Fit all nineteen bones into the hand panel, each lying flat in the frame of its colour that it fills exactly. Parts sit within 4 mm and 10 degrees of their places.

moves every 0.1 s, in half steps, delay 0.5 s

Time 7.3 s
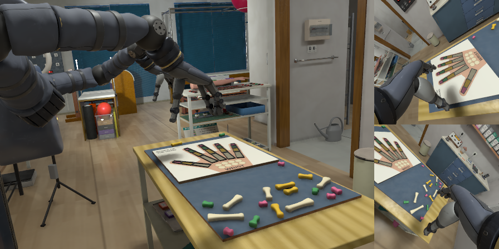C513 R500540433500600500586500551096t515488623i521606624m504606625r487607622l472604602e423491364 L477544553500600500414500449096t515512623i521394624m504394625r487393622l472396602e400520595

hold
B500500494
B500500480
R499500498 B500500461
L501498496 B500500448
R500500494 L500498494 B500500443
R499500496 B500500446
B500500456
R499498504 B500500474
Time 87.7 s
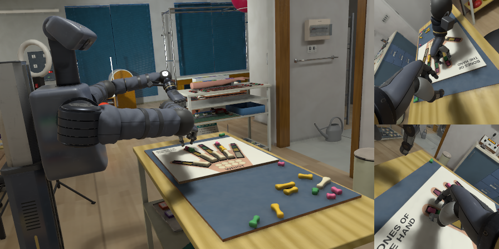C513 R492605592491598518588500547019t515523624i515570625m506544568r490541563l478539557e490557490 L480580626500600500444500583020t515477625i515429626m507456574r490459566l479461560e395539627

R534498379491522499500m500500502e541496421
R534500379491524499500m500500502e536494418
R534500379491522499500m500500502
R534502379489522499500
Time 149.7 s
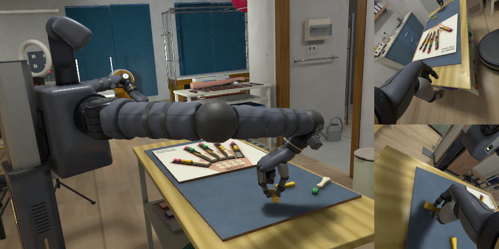C513 R550603451500600500401500517004t515532624i516557625m507544569r490540561l479540555e511540410 L430580647500600500421500561020t515477625i515429626m507456574r490459566l479461560e349539621

R451500620502570499500t502512496m500501498r500501499l500501499
R452500617502568499500
R453502613502566499500
R458500603502562499500t502511497r499501499e519484534
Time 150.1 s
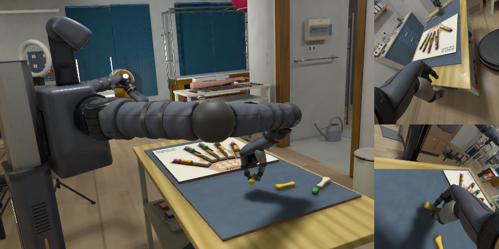C513 R540601476500600499421500562004t515532624i516557625m507544565r490540558l479541552e510541408 L430580647500600500421500561020t515477625i515429626m507456574r490459566l479461560e349539621

R462500595504556499500e521474548
R463502591504550499500e524470558
R464500586501548498500e526478570
R465498584502548499500e525488576
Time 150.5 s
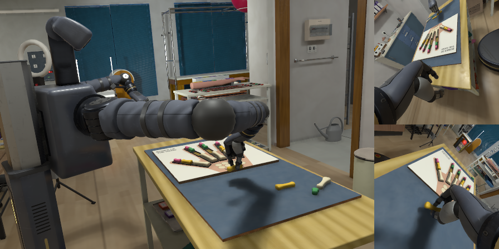C513 R530601501500600499462501593004t515533624i516557625m507545563r490541557l478542551e512539411 L430580647500600500421500561020t515477625i515429626m507456574r490459566l479461560e349539621

R463502585502550499500e526516584
R460500596502556499500e526538605
R458500607502564499500e520536634
R455500614502568499500e504516664
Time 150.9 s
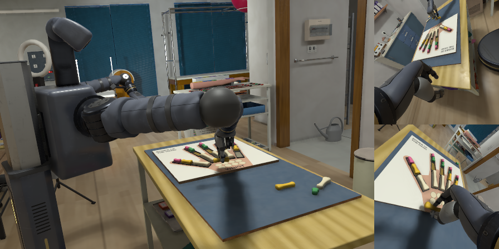C513 R522601522500600499502501600004t516532624i516557625m507545563r490542556l478542551e517533424 L430579647500600500421500561020t515477625i515429626m507456574r490459566l479461560e349539621

R454502617502568499500e486504674
R457506605500562500500
R462510587500552500500
R474514560499536498500
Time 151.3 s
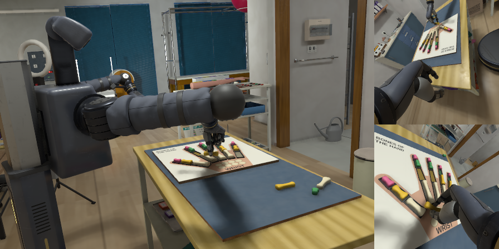C513 R514601542500600500541500591004t516532624i516557625m507545563r490542556l478542551e523538447 L430580647500600500421500561020t515477625i515429626m507456574r490459566l479461560e349539621

R486512536501522498500
R494512514502510499500
R499510502
hold
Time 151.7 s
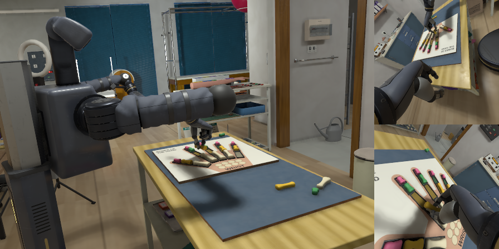C513 R505602567500600500579501562004t516532624i516557625m507545563r490542556l478542551e518541481 L430580647500600500421500561020t515477625i515429626m507456574r490459566l479461560e349539621

hold
hold
hold
hold
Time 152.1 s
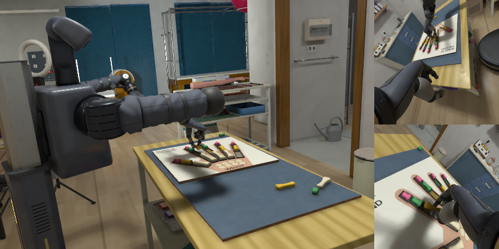C513 R502605574500600500587500549004t516532624i516557625m507545563r490542556l478542551e515543489 L430580647500600500421500561020t515477625i515429626m507456574r490459566l479461560e349539621

R503510497500502500500
R506520494500506500500
R505522496
R502518499
R500512500
R500508500
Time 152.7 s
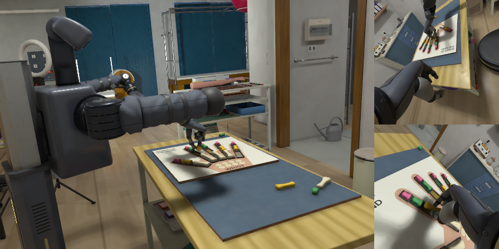C513 R502605573500600500587499550004t516532624i516557625m507545563r490542556l478542551e515543488 L430580647500600500421500561020t515477625i515429626m507456574r490459566l479461560e349539621

hold
hold
hold
hold
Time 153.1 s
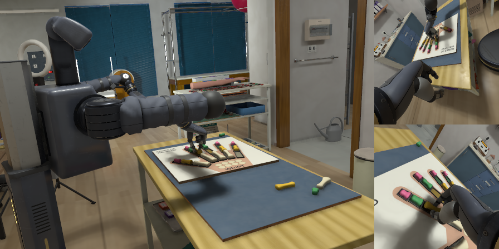C513 R503610573500600500588500547004t516532624i516557625m507545563r490542556l478542551e515546489 L430580647500600500421500561020t515477625i515429626m507456574r490459566l479461560e349539621

hold
Rt501506498i501495498
Rt500499500i500499500
R500498500t500498500i500502500
R500496500t500497500i500503500
R500492500t500497500i499504500e500490500
R499486498t500493500i499509500m500500502r500499502l500499501e500486500 Le500494500
R499478498i499510500m500498506r500499504l500500503e502482499
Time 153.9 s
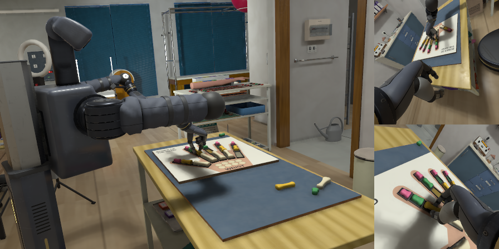C513 R503610573500600500588499547005t516531624i516558625m507545563r490542556l478542551e515546489 L430580647500600500421500561020t515477625i515429626m507456574r490459566l479461560e349539621

R501472498m500499504l501498505
R509470489500506500500m499499507r500499506l500499503
R520476475500514500500m499500506l501498504
R535484452500528500500r500500505
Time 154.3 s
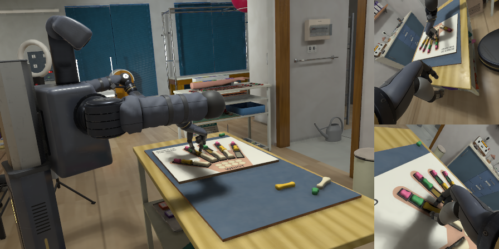C513 R503608573500600500588499547012t515527624i516563626m507545563r490542557l478542551e515544489 L430580647500600500421500561020t515477625i515429626m507456574r490459566l479461560e349538621

R554488429500540500500r500500502l501499503
R567492411501550502500m500500502r500500502e522494441
R576498399499556502500m500500501e523494430
R578500394498558501500l500500501e519500431
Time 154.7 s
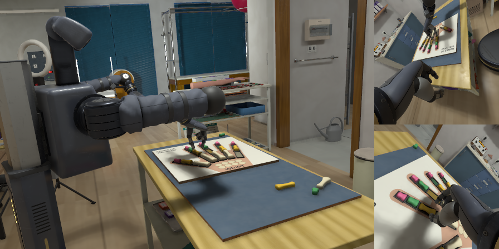C513 R505603570501600500590499543019t515523624i515571626m506543571r490540563l478540556e516541486 L430580647500600500421500561020t515477625i515429626m507456574r490459566l479461560e349539621

R578500394498558501500e515504433
R579500396498558501500e511504434
R579500396499560498500e508506437
R578500394499560498500e505504434
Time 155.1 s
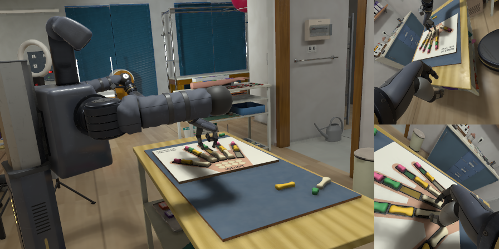C513 R519601551500600501600500508019t515523624i515571626m506543574r490540566l479539559e520540473 L430580647500600500421500561020t515477625i515429626m507456574r490459566l479461560e349539621

R578500394498558501500e502500437
R579500396498558501500e499504444
R577500397500558500500e497502451
R577502397500558500500
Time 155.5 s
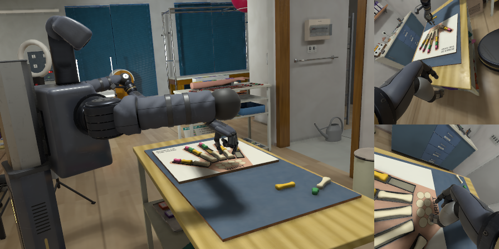C513 R536601528500600501593500463019t515523624i515571626m506543574r490540566l479539560e523541458 L430580647500600500421500561020t515477625i515429626m507456574r490459566l479461560e349539621

R577506397500558500500
R570514407500552500500
R559520421498544501500
R541528443498532499500
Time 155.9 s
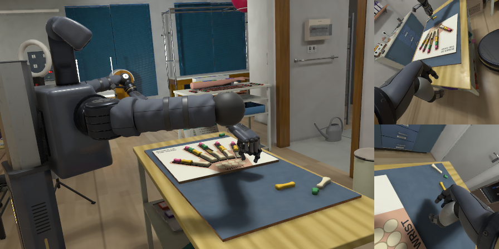C513 R553601504500600501568501427019t515523624i515571626m506543574r490540566l479539560e523542444 L430580647500600500421500561020t515477625i515429626m507456574r490459566l479461560e349539621

R524532468499518498500
R510524486499508498500
R503512497
Re501494504
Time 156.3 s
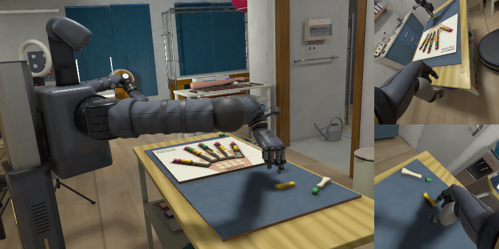C513 R568604483499600501534501406019t515523624i515571626m506543574r490540566l479539560e522544438 L430580647500600500421500561020t515477625i515429626m507456574r490459566l479461560e349539621

hold
hold
hold
hold
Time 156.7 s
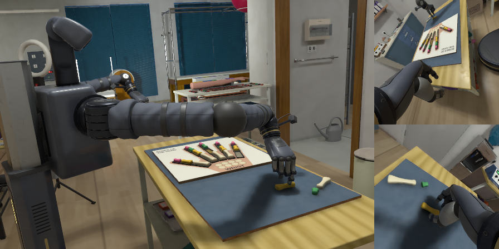C513 R571609479500600500525500403019t515523624i515571626m506543574r490540566l479539560e522547438 L430580647500600500421500561020t515477625i515429626m507456574r490459566l479461560e349539621

R500514500t500504500i500494500
R500524500
R500524500t500504500i500494500
R500516500t500504500i500494500
Ri500494500
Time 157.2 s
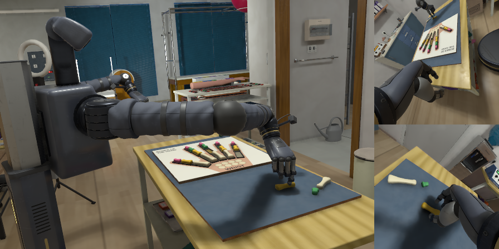C513 R571609479500600500525500403019t515523624i515571626m506543574r490540566l479539560e522546438 L430580647500600500421500561020t515477625i515429626m507456574r490459566l479461560e349539621

Rt499504500i500494500
Rt500504500i501494500
Rt500504500i501494500
Rt500499500
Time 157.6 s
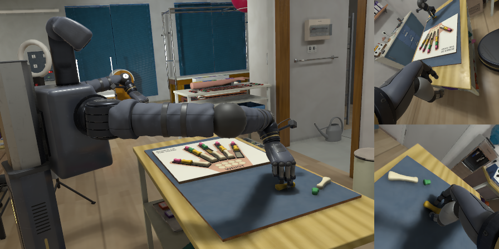C513 R571614479500600500525500403011t515527624i515564626m506543574r490540566l479539560e522548439 L430580647500600500421500561020t515477625i515429626m507456574r490459566l479461560e349539621

R500498500t500504499i500494498r500500499l500500499
R500488500t501509497i501491496m500500497r500500497l501501498
R499474502501500502500t502513496i502490495l501500497
R493460511501496502500i502490496m500500497r500500497l501501497
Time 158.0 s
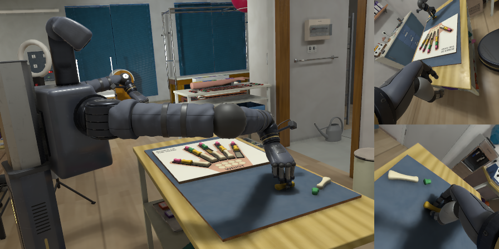C513 R571614479500600500525500403005t515531624i516558626m506543574r490540566l479539560e522548439 L430580647500600500421500561020t515477625i515429626m507456574r490459566l479461560e349539621

R485452526500488500500t501512497i502489496m500500497r500500497
R472456551500476500500m500500497r500500497l501500498
R458470576500462500500m500500497r500500497l500500498e505484524
R448482596500454500500e505486536
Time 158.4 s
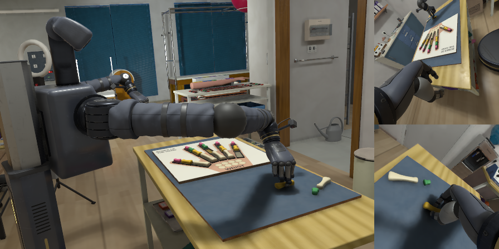C513 R571611479500600500525500403004t515531624i516556625m506544572r490540564l479539558e522547438 L430580647500600500421500561020t515477625i515429626m507456574r490459566l479461560e349539621

R439490609500448500500m500500497r500501497l500500498e505490549
R436496612500446500500e503490558
R436498612500446500500m500500497r500501497l500501498
R438500611500446500500
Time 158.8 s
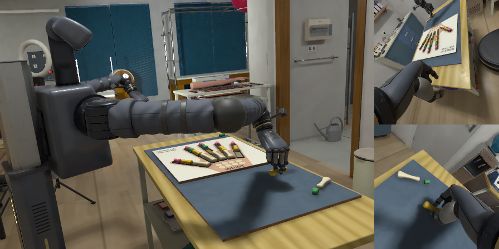C513 R565602490500600500542500409003t515532624i516557625m506544569r490540561l479540555e522543441 L430580647500600500421500561020t515477625i515429626m507456574r490459566l479461560e349539621

R438500611500446500500m500501497r500501498
R437500609500446500500e493494565
R437500609501446502500r500502499l500501499e489494568
R438500611502446501500e486496565
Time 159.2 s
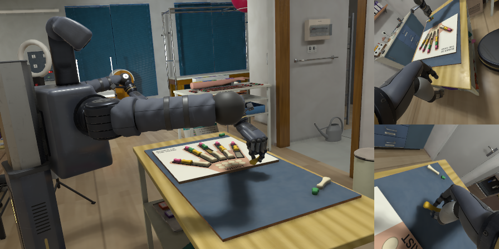C513 R552601515500600500575500434004t515532624i516557625m506544566r490541558l479540553e523541453 L430580647500600500421500561020t515477625i515429626m507456574r490459566l479461560e349540621

R437502609502446499500e482498570
R437500609500448500500e479500567
R437500609501448502500e475500568
R444506599502452499500e476506558
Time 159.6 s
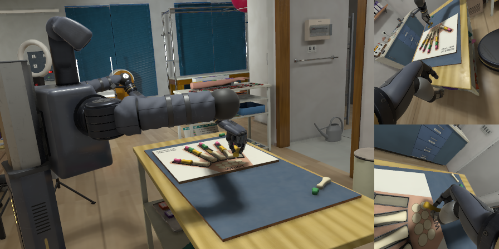C513 R539601539500600499595500470004t515532624i516557625m506545563r490542556l478541552e522541468 L430580647500600500421500561020t515477625i515429626m507456574r490459566l479461560e349539621

R454510583502458499500e477508549
R468514558502472501500e482508537
R481514535502484501500
R492512515502492499500
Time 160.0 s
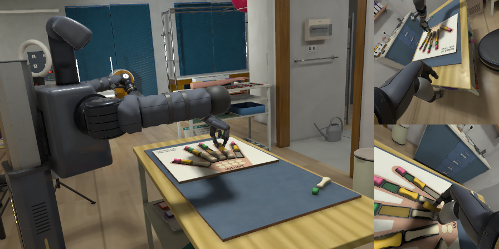C513 R525601564499600499599501510004t515532624i516557625m506545563r490543556l478542551e517541484 L430580647500600500421500561020t515477625i515429626m507456574r490459566l479461560e349539621

R499508502
R502504499
hold
hold
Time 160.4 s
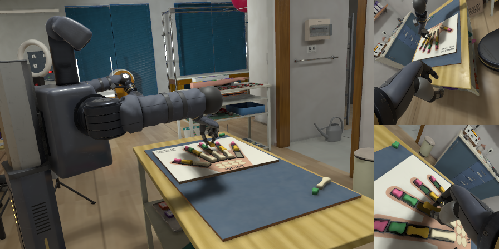C513 R517604578500600499594501533004t515532624i516557625m506545563r490543556l478542551e513542492 L430580647500600500421500561020t515477625i515429626m507456574r490459566l479461560e349539621

R499500498
hold
hold
R500500500
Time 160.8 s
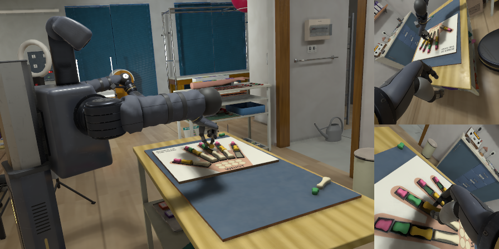C513 R517605579500600500594500534004t515532624i516557625m506545563r490543556l478542551e513543493 L430580647500600500421500561020t515477625i515429626m507456574r490459566l479461560e349539621

hold
R500502500
R502510499500504500500t502512497
R505518496502510501500
R503520497
R502516499
R500512500
R500508500
R500504500
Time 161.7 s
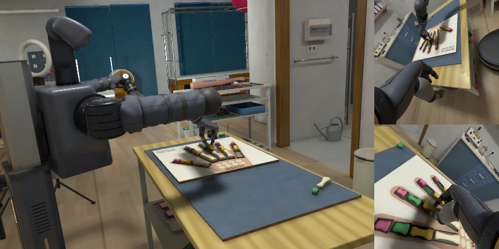C513 R518607579500600500595500532004t515532624i516557625m506545563r490543556l478542551e513545493 L430580647500600500421500561020t515477625i515429626m507456574r490459566l479461560e349539621

hold
hold
hold
hold
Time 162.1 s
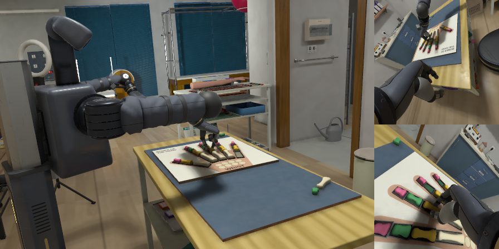C513 R518610579499600501595500530004t515532624i516557625m506545563r490543556l478542551e513546493 L430580647500600500421500561020t515477625i515429626m507456574r490459566l479461560e349539621

Rt501506498i501494498
R500500500t500499500i500499500
R500498500t500498500i500502500
Rt500498500i500503500
R500492500t500497500i499504500
R500486500t500493500i499510500m500500502r500499502l500499501
R500476500i499511500m500497504r500497503l501497503
R501470498m500500505r500498506l501498505
R509472489500502500500m500500504r500499504
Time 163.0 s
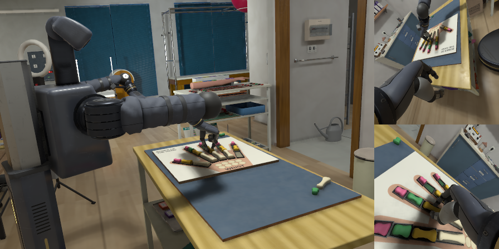C513 R518610579499600501595500530007t515530624i516558626m506545563r490543556l478542551e513546493 L430580647500600500421500561020t515477625i515429626m507456574r490459566l479461560e349539621

R518478476498506499500m500500506r500500503l500500502
R532484453498510499500m500500506r500500502l500500502e517482466 Le500498500
R544488432498514499500m500500505e525484446
R557492413496518499500r500500502e529488430
